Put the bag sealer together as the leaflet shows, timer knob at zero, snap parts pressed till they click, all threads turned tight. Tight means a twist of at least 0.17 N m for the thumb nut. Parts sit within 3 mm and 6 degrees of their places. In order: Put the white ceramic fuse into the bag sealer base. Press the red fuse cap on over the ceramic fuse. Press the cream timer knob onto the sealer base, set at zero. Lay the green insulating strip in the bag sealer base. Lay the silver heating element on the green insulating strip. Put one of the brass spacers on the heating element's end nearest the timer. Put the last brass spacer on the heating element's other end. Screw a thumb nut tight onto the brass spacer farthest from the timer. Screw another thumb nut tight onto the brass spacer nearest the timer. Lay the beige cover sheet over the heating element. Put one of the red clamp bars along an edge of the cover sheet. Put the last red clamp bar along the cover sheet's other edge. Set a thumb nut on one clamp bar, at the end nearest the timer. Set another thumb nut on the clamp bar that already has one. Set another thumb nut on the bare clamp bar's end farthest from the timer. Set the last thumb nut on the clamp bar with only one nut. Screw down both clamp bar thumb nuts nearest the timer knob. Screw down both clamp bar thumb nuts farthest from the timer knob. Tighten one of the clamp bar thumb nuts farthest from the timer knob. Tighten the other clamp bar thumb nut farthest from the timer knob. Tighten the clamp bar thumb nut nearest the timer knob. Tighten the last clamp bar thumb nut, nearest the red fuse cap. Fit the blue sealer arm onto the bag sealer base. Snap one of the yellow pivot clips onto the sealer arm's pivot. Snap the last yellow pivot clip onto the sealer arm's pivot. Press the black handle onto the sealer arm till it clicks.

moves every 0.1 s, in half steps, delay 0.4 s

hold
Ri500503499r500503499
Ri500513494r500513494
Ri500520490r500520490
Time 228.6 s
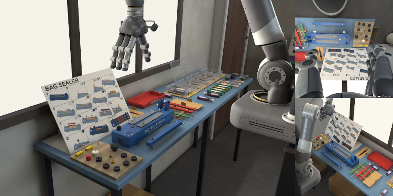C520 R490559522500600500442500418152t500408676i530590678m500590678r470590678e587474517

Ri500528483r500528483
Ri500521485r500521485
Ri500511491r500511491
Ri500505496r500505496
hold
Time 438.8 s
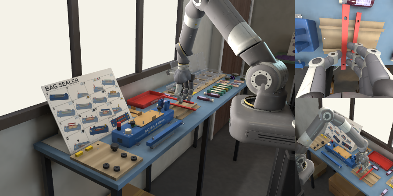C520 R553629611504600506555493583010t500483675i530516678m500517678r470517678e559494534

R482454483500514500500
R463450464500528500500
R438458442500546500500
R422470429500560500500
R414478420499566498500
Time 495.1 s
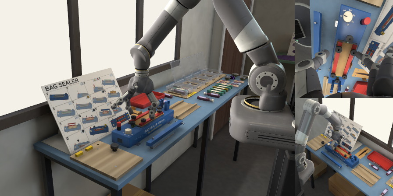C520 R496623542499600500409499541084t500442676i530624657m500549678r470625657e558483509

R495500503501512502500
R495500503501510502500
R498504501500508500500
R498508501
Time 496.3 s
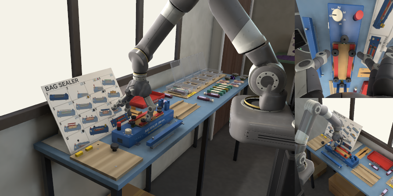C520 R495628543498600501417498555084t500445676i530624658m500552678r470624658e555486509

R481500467t500504500i500499500m500493500r500500499
R497500466t500502500i500501499m500499500r500501499
R519500481i500502498r500502498
R522498512i500505496r500505496
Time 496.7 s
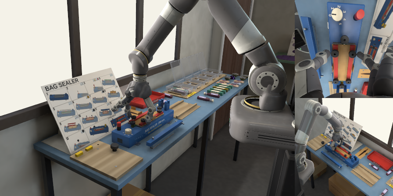C520 R494629543498600501417498555083t500445676i530624658m500552678r470624658e554487509

R516500537
R527502542i500502498r500502498
R536500539
R505500537m500493500
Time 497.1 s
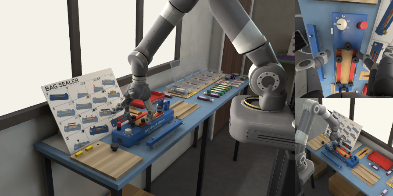C520 R495628538498600501416498555081t500447676i530623659m500551678r470623659e554485507

R464500532m500493500
R459502502m500498500
R478500469
R473498458m500501500
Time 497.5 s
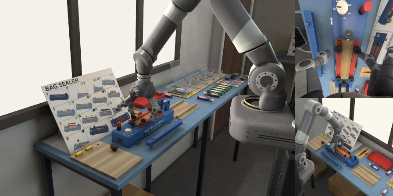C520 R500628545498600501416498555083t500447676i530625657m500554678r470625657e556485510

R462500463t500504500
R495500465t500506500
R536498468t500507500
R540498496t500503500
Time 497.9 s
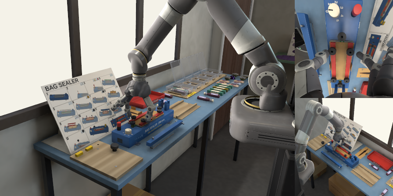C520 R493628544499600500416499555084t500443676i530625657m500550678r470625657e553488511

R522500531t500500499
R525502543t500499500
R536500539m500496500
R505500535m500494500
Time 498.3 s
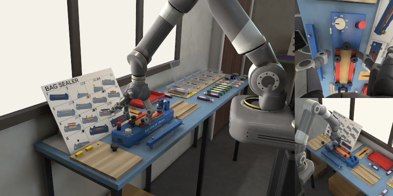C520 R495628537498600501416498555080t500448676i530625657m500551678r470625657e553486507

R464502532m500493500
R460502504m500498500
R479500471m500501500
R472496456m500501500
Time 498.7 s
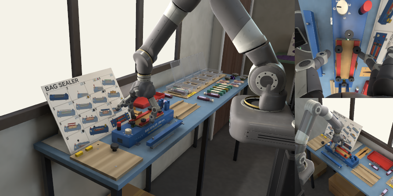C520 R500628545498600501416498555083t500447676i530625657m500553678r470625657e556485510

R461498461
R495500465t500505500
R537500469t500506500
R540498496t500503500
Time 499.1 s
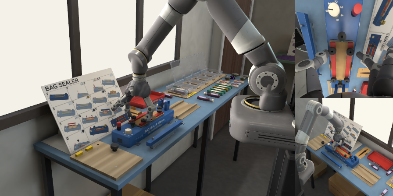C520 R493629543499600501416498555085t500443676i530625657m500550678r470625657e552488510

R522498531t500501500
R525502543t500499500
R536500539m500496500
R505500535m500494500
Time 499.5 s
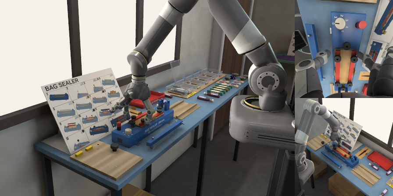C520 R495629537498600501416498555081t500447676i530625657m500551678r470625657e553486507

R464500532m500493500
R460502504m500498500
R478500469m500501500
R472498456t500502500m500501500
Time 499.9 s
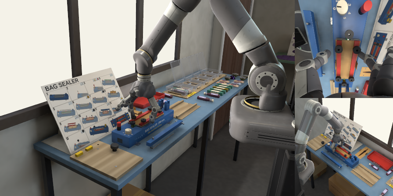C520 R499628546498600501416498555082t500447676i530625657m500552678r470625657e556486511

R462500463t500504500
R495500465t500506500
R536498468t500506500
R540498496t500502500
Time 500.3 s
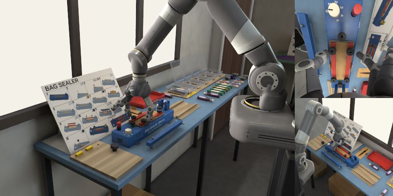C520 R493628544499600500416499555084t500443676i530625657m500550678r470625657e553488511

R522500531
R525502543t500499500
R536500539
R505500535m500494500
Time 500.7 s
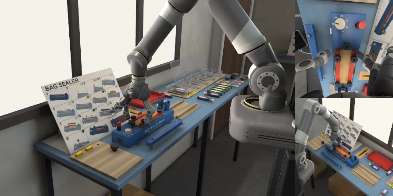C520 R495628537498600501416498555080t500447676i530625657m500551678r470625657e553486507

R464502532m500493500
R460502504m500498500
R479500471
R473496458t500502500m500501500
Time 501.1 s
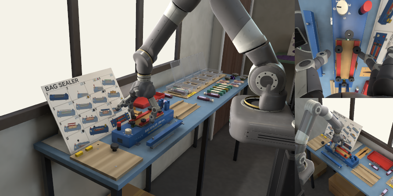C520 R500628545498600501416498555083t500447676i530625657m500554678r470625657e556485510

R462498463t500504500
R495500465t500506500
R536500468
R540498496t500502500
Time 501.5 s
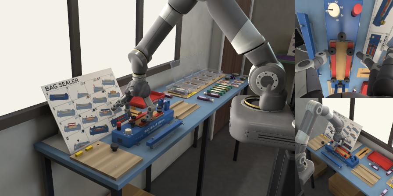C520 R494629544499600500416499555084t500443676i530625657m500550678r470625657e553488511

R522498531
R525502543
R536500539t500499500m500496500
R505500535m500493500
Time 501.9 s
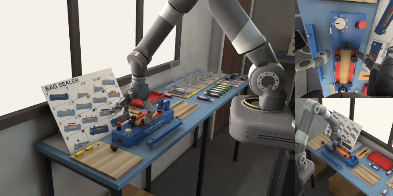C520 R495628538498600501416498555082t500447676i530625657m500552678r470625657e554485507

R464500532m500493500
R460502504m500498500
R479500471m500501500
R472498456t500502500
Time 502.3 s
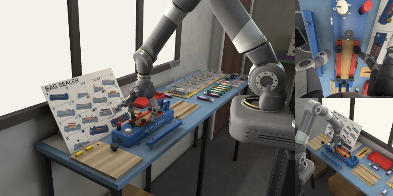C520 R499628546498600501416498555082t500447676i530625657m500552678r470625657e556486511

R462500463t500504500
R495500465t500506500
R536498468t500506500
R540498496t500502500
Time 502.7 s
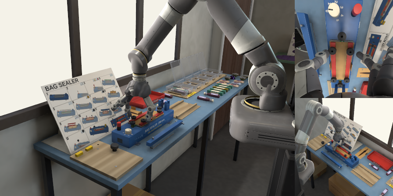C520 R494629544499600500416499555084t500443676i530625657m500550678r470625657e553488511

R522500531
R525502543t500499500
R536500539m500496500
R505498535m500493500
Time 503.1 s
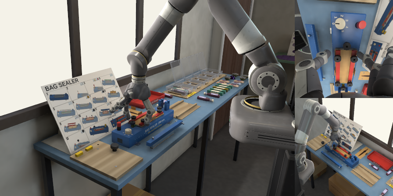C520 R495628537498600501416498555080t500447676i530625657m500551678r470625657e553486507

R464500532m500493500
R460504504m500498500
R480502472m500501500
R491498468t500502500
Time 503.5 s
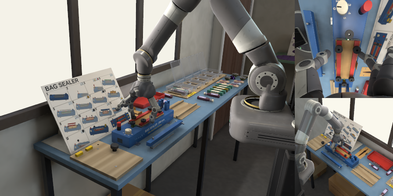C520 R499628546498600501416498555082t500447676i530625657m500552678r470625657e556486511

hold
Rt500504500
R498498501t500505500
R494498499
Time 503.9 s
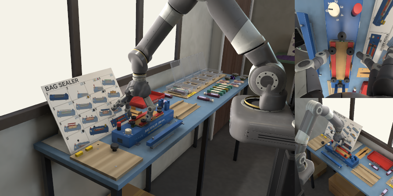C520 R494629545499600500416499555083t500444676i530625657m500550678r470625657e553488511

R479500490t500506500
R467500478t500507500
R496500467
R534500467t500508500
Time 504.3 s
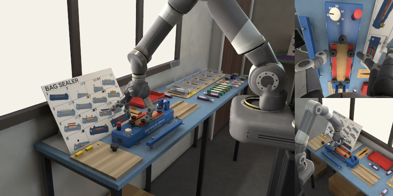C520 R494629544499600501416498555084t500444676i530625657m500551678r470625657e553487510

R538498497t500502500
R522498531t500498500
R527502542t500497500
R536500539m500496500
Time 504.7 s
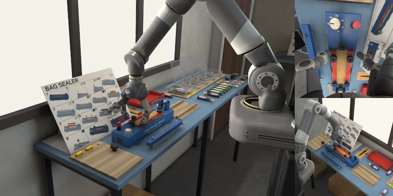C520 R492629538499600501416498555079t500449676i530625657m500551678r470625657e552487508

R504498536t500498500m500493500
R464500532m500493500
R460502504m500498500
R478500469
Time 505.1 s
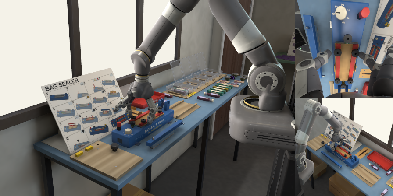C520 R498629544498600501416498555085t500448676i530625657m500557678r470625657e555485509

R472498456m500501500
R462500463t500504500
R495500465
R536498468t500506500
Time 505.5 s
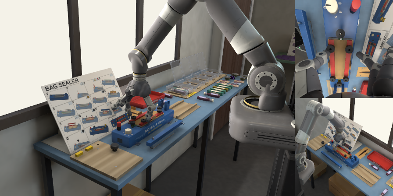C520 R494629547499600500416499555082t500444676i530625657m500550678r470625657e553488512

R540496496t500502500
R522500531
R525504543
R536500539m500496500
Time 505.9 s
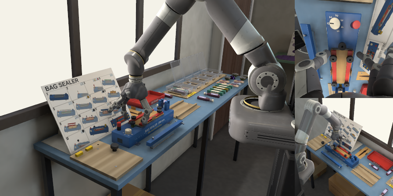C520 R494629538498600501416498555081t500447676i530625657m500551678r470625657e553486507

R505498535m500493500
R464500532m500493500
R460504504m500498500
R479500471m500501500
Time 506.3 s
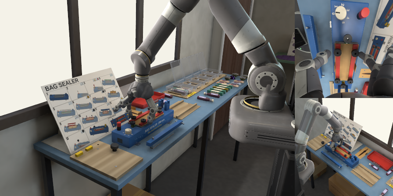C520 R498629544498600501416498554086t500447676i530625657m500556678r470625657e555485509

R472496456
R461500461
R493502467t500505500
R537500469t500506500
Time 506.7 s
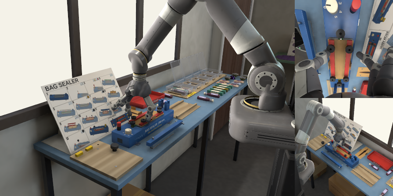C520 R494629547499600500416499555082t500445676i530625657m500550678r470625657e553488512

R540496496t500502500
R521498529
R525502543t500499500
R536500539m500496500
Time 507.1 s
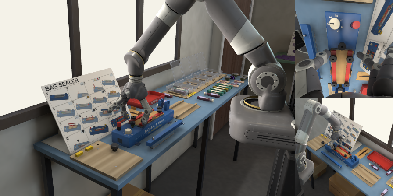C520 R492629539499600501416499555081t500446676i530625657m500551678r470625657e552488508

R505498535m500493500
R464500532m500493500
R460504504m500498500
R479502471m500501500
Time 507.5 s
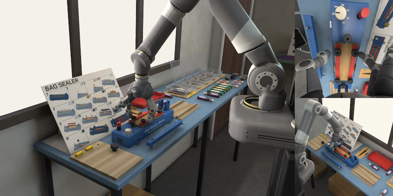C520 R499628544498600501416498555085t500447676i530625657m500556678r470625657e556485510

R473498458m500501500
R462500463t500504500
R493500467
R536498468t500506500
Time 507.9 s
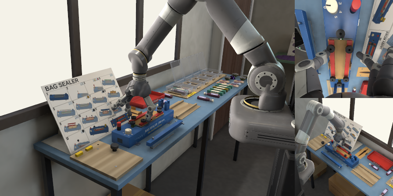C520 R494629547499600500416499555082t500444676i530625657m500550678r470625657e553488512

R540496496t500502500
R521498529
R525502543
R536502539
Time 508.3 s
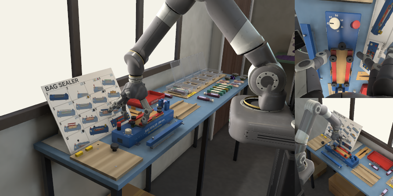C520 R492629539499600501416498555081t500446676i530625657m500551678r470625657e552488508

R505500535m500494500
R464500532m500493500
R460502504m500498500
R479500471
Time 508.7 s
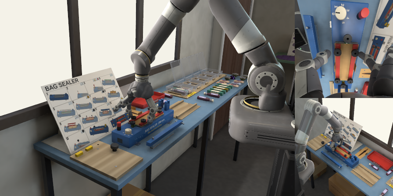C520 R498629544498600501416498555086t500447676i530625657m500556678r470625657e555485509

R472498456m500501500
R462500463
R493500467t500505500
R536498468t500506500
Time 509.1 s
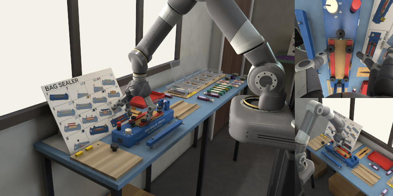C520 R494629547499600500416499555082t500444676i530625657m500550678r470625657e553488512

R540498496t500502500
R522500531
R525502543t500499500
R536500539m500496500
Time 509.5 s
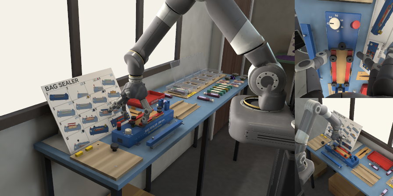C520 R492629539499600501416498555081t500446676i530625657m500551678r470625657e552487508

R505500535m500494500
R464502532m500493500
R460502504m500498500
R479500471
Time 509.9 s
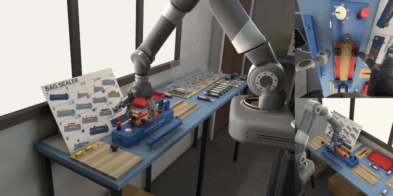C520 R498629544498600501416498555086t500447676i530625657m500556678r470625657e555485509

R473496458t500502500m500501500
R462498463t500504500
R495500465
R536500468t500506500
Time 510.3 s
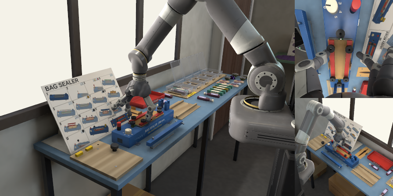C520 R494629547499600500416499555083t500444676i530625657m500550678r470625657e553488512

R540498496t500503500
R521498529t500501500
R525502543t500499500
R536502539t500499500m500496500
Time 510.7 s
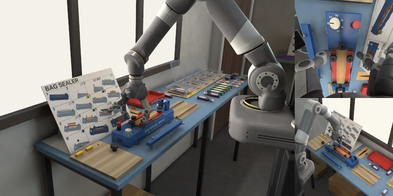C520 R492629539499600501416498555081t500446676i530625657m500551678r470625657e552487508

R505500535m500493500
R464500532m500493500
R460502504m500498500
R482500471m500501500
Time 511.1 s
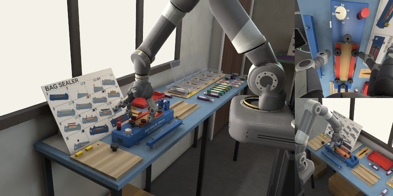C520 R499629544498600501416498555085t500447676i530625657m500556678r470625657e556485510

R491496468t500502500
hold
Rt500504500
Rt500505500
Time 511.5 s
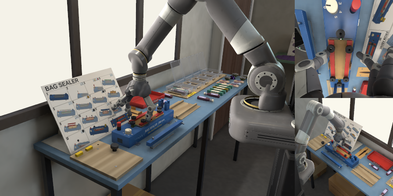C520 R494629547499600500416499555082t500444676i530625657m500550678r470625657e553488512

R494500499
R479502490t500506500
R468500480
R496500467t500508500
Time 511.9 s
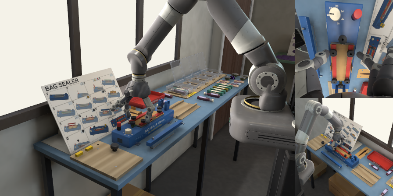C520 R494628544499600501416498555084t500444676i530625657m500551678r470625657e553487510

R534500467t500508500
R538498497t500502500
R522498531t500498500
R527502542t500497500
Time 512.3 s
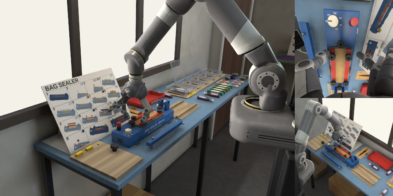C520 R491629539499600501416499555081t500447676i530625657m500551678r470625657e552487508

R536500539m500496500
R506500536m500492500
R464500532
R459502502m500498500
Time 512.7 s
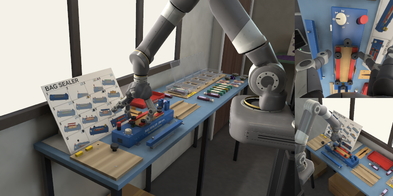C520 R496629541498600501416498554083t500449676i530625657m500556678r470625657e555485508

R476500470m500501500
R473498458
R461500461
R491500463t500506500
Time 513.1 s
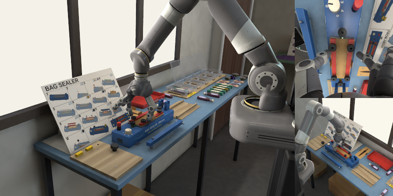C520 R495629548498600501416498555080t500447676i530625657m500550678r470625657e554487512

R536500468t500506500
R543498497t500503500
R524498530t500501500
R525502543t500499500
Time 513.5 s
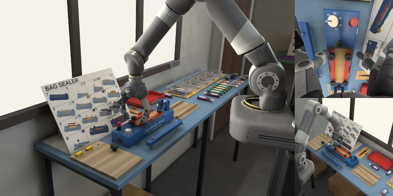C520 R489629540499600501416498555084t500444676i530625657m500551678r470625657e551488509

R537502543m500497500
R506500539m500493500
R464500532
R459502502m500498500
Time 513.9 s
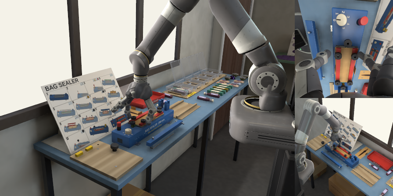C520 R497629542498600501416498554086t500448676i530625657m500556678r470625657e555485509

R478500469m500501500
R472496456m500501500
R461498461t500503500
R487502482t500506500
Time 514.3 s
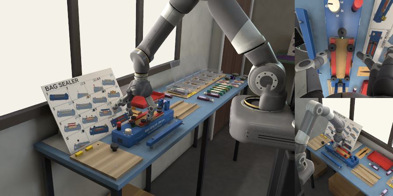C520 R494629548498600501416498555081t500446676i530625657m500550678r470625657e554487512

R523502499t500507500
R533498507t500505500
R519498512
R505500508t500500501
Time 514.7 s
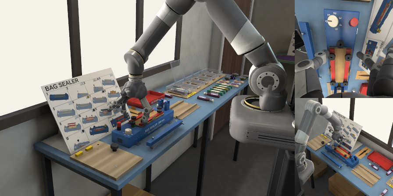C520 R489629541499600501416498554084t500444676i530625657m500551678r470625657e552488509

Rt500498500
hold
hold
R500488500
